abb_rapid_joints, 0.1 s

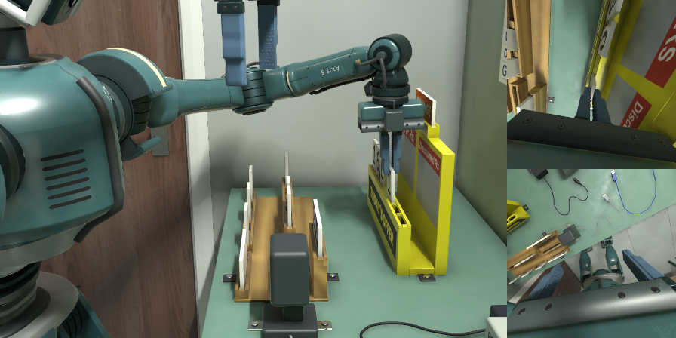R joints 145 12 -104 83 -37 98 -112, 352 -8 398, 0 0 -100, 0 -100 0, 110. L joints 74 67 -57 87 -99 105 -58, 471 445 151, 4 1 -100, 96 27 4, 6. Torso joints 379. Base. Camera 560 -674 495, -29 91 -30, 96 29 -3
T_ROB_R: MoveAbsJ [145.4,12.3,-103.8,83.0,-36.7,97.6,-112.5], vmax, fine, tool0;
T_ROB_R: g_MoveTo 110.0;
T_ROB_L: MoveAbsJ [73.5,67.2,-57.0,87.4,-98.8,105.5,-57.7], vmax, fine, tool0;
T_ROB_L: g_MoveTo 5.9;
Set_torso [379.0];
Set_base [0.0,0.0,0.0];

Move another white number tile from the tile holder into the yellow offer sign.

T_ROB_L: MoveAbsJ [73.7,66.9,-57.1,87.0,-98.9,105.9,-57.8], vmax, fine, tool0;
T_ROB_L: g_MoveTo 22.4;
